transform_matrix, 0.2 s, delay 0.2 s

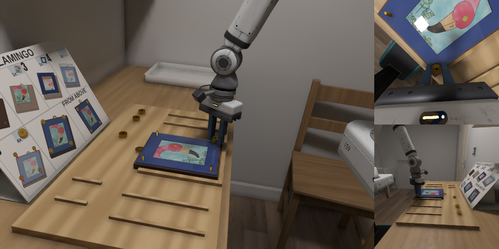R 495 -111 57, 0 0 -100, 78 -63 0, 23. Camera 543 618 444, 5 -90 -44, -99 -9 8
matrix: 0.626 0.780 0.000 0.495 0.780 -0.626 0.000 -0.111 0.000 0.000 -1.000 0.057; gripper: 0.023

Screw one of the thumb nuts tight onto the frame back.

matrix: 0.995 -0.098 0.000 0.495 -0.098 -0.995 0.000 -0.111 0.000 0.000 -1.000 0.056; gripper: 0.000
